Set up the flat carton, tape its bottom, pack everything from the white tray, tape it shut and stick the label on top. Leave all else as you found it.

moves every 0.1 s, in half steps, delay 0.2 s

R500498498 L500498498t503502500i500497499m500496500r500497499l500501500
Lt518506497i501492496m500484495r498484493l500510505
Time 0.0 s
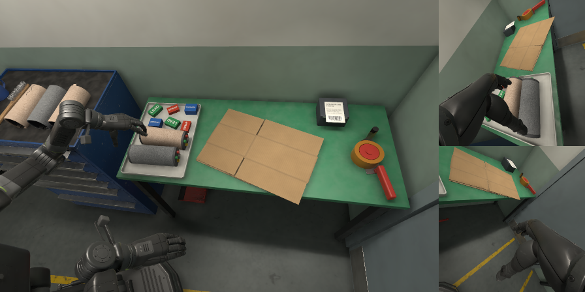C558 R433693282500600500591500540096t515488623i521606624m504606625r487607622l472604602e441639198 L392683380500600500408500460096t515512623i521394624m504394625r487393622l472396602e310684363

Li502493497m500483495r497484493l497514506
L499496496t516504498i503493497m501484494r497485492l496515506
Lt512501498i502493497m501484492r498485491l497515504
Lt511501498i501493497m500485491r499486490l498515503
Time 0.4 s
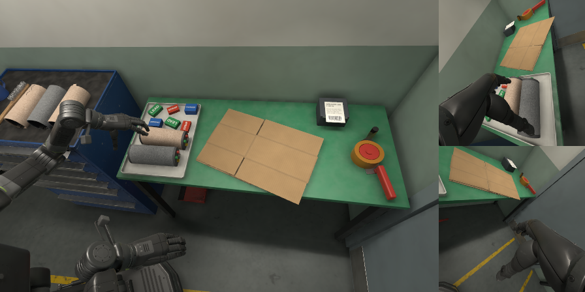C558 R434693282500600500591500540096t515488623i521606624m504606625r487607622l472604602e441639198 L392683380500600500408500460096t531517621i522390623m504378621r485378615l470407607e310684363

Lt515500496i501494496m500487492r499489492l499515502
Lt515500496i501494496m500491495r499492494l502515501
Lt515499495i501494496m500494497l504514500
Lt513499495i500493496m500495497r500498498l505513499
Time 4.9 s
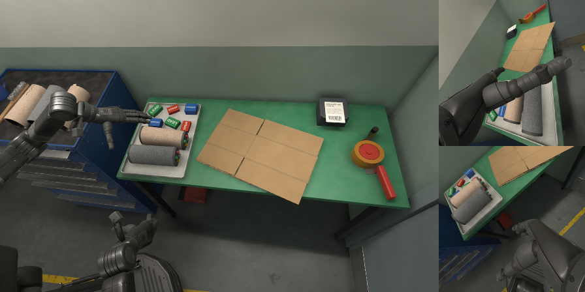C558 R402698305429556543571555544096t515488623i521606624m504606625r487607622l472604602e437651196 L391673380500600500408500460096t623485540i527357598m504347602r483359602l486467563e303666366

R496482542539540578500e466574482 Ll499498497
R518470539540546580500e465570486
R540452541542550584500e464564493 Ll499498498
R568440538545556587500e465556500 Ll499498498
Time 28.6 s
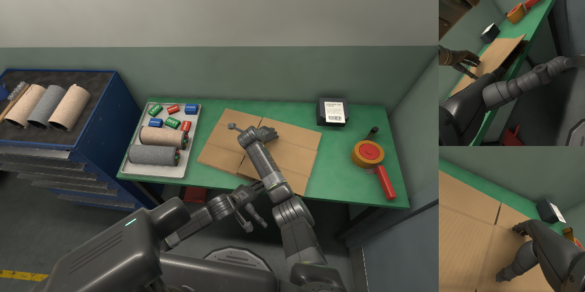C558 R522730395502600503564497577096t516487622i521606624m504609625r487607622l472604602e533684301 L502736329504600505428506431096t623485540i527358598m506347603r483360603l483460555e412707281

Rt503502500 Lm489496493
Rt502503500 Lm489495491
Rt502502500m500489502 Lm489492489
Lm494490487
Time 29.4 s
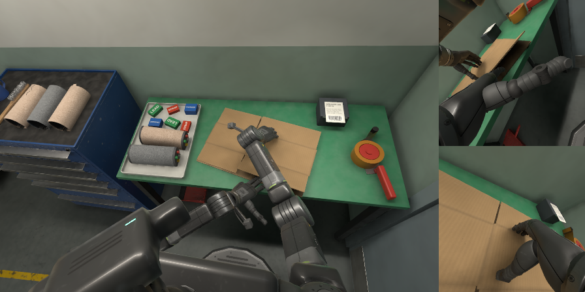C558 R521730396502600503564497577096t517489622i521606624m504607625r487607622l472604602e533684301 L502736331504600505429507430096t623485540i527358598m499344599r483359602l483460555e412707283

Lm513503502
Lm507503502
Lm497501501
Lm487498499r501500499
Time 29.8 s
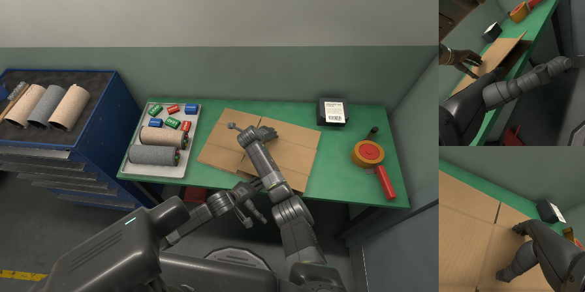C558 R521730396502600503564497577096t517488622i521606624m504606625r487607622l472604602e533684301 L502736332504600505429506430096t623485540i527358598m512347602r483359602l483460555e412707283

Rt502503501 Lm487496496r501499498
Lm487495494r501498497
Lm487493490r501496495
Rt501503501 Lm488492489r500495495
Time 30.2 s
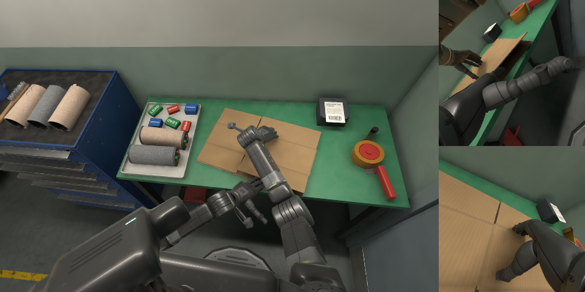C558 R521730396502600503564497577096t517488622i521606624m504606625r487607622l472604602e533684301 L502736331505600504429506430096t623485540i527358598m506349605r483361603l483460555e413707283

Lm493492489r500497498
Rt501503500 Lm501494492r499502503
Lm508497496r499503504
Lm513496495
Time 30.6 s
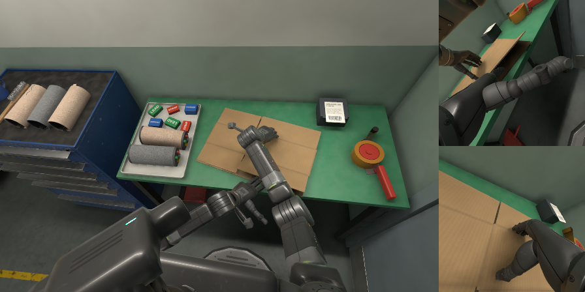C558 R521730396502600503564497577096t517488622i521606624m504606625r487607622l472604602e533684301 L503736331505600504429506430096t623485540i527358598m497344599r484356598l483460555e413707283

Rm500490502 Lm513496494
Lm513497494
Lm507497495
Lm499497495
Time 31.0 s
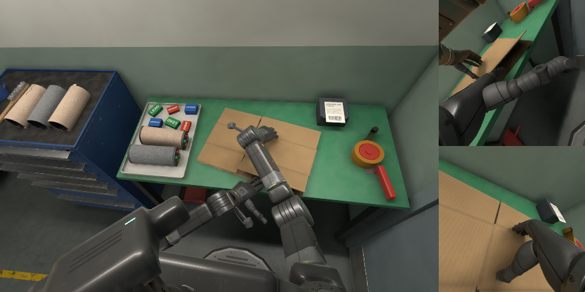C558 R521730396502600503564497577096t516489622i521606624m504606625r487607622l472604602e533684301 L502736332505600504429506430096t623485540i527358598m508344598r483359602l483460555e412707283

Rt501503501 L501500506504500497500m489499498
L496508513512500490500m487497495
L488518521519498482500m487495493
L484522525522498477500m487496493r500498497
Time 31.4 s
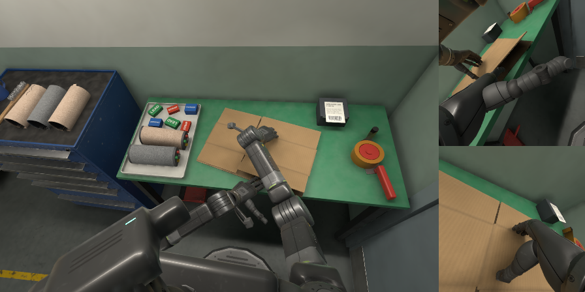C558 R521730396502600503564497577096t517488622i521606624m504606625r487607622l472604602e533684301 L503736332505600505429507430096t623485540i527358598m512345600r483359602l483460555e413707283

L484518525521498480500m488496493r500500499
L483512528515498485500m491496493
L484506525m500496493
Rt500503501 L491502518m508495493
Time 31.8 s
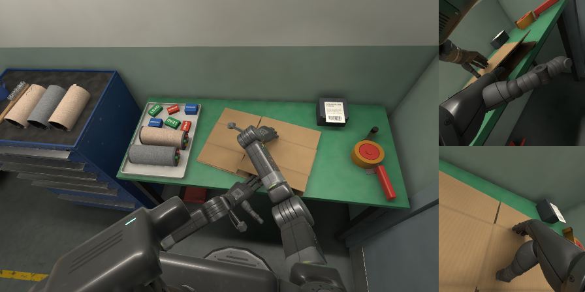C558 R521730396502600503564497577096t517489622i521606624m504606625r487607622l472604602e533684301 L501739336517597517431524432096t623485540i527358598m498345600r483359601l483460555e405707278

Lm513496494
Lm513499498
Rm500491502 Lm513501501
L502496502m508503503
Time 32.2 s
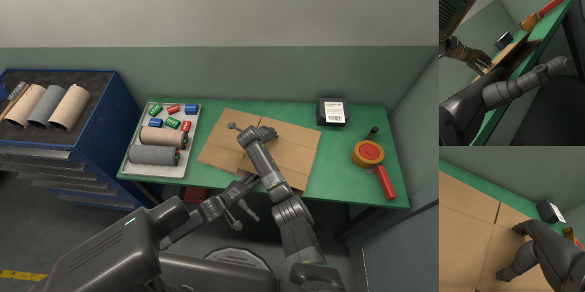C558 R521730396502600503564497577096t516488622i521606624m504606625r487607622l472604602e533684301 L499741339520596521433528432096t623485540i527358598m503344599r483359602l483460555e403707277

Lm499502503
Rm501491502 L501498504m489501501
Rt500503500 L501502514498494502500m487498499
L496504523495490505500m487496496r501499500
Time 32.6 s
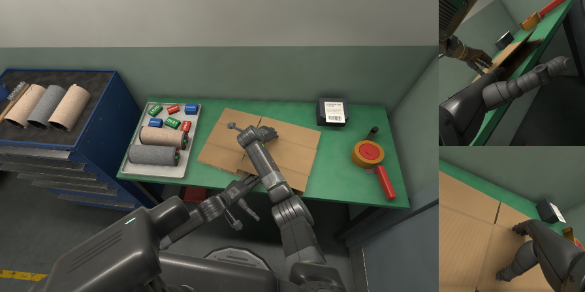C558 R521730396502600503564497577096t516489622i521606624m504606625r487607622l472604602e533684301 L499740339520596520433529432096t623485540i527358598m514349604r483360602l483460555e403707277

L484504534491488508500m487494492r501500501
L475504539490490510500m491496493r500499500
L471504542488490510500m497496493r499499499
Rm500491501 L477502537486492511500m507495494
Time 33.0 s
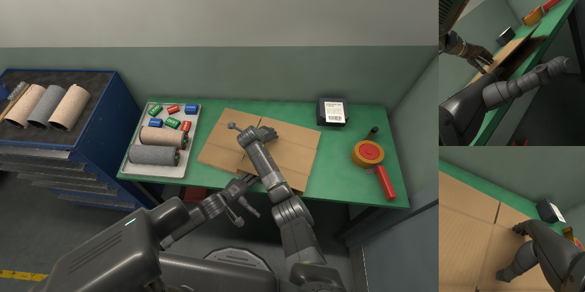C558 R521730396502600503564497577096t517489622i521606624m504607625r487607622l472604602e533684301 L498741342516597519435525428096t623485540i527358598m499347602r484360603l483460555e405707279

L486504523486494511500m513495494
L496506511486498511500m513495493r500499498e510492529
Rt499503501 L498512502489500508500m513496493r499499498
R500524492m500490502 L498516502491500506500m508496493r499500499
